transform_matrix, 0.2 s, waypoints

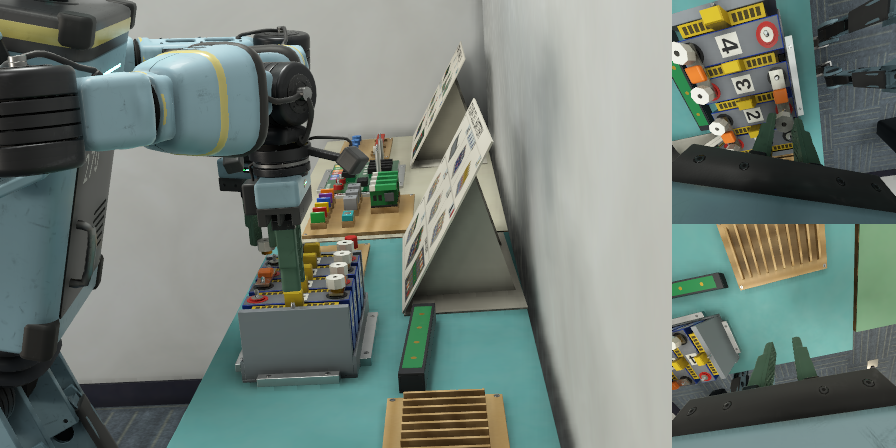R 376 -331 207, 0 -2 -100, -10 -99 2, 24. L 322 13 160, 0 0 -100, -86 52 0, 23. Base. Camera 440 -1474 572, -1 97 -26, 100 -1 -9
right matrix: 0.995 -0.102 0.002 0.376 -0.102 -0.995 -0.018 -0.331 0.004 0.017 -1.000 0.207; gripper: 0.024
left matrix: -0.515 -0.857 0.003 0.322 -0.857 0.515 0.002 0.013 -0.003 -0.002 -1.000 0.160; gripper: 0.023
base: 0.000 0.000 0.000

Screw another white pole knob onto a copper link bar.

right matrix: 0.995 -0.102 0.002 0.376 -0.102 -0.995 -0.018 -0.330 0.004 0.017 -1.000 0.208
left matrix: -0.509 -0.861 0.004 0.321 -0.861 0.509 -0.001 0.013 -0.001 -0.004 -1.000 0.154; gripper: 0.017
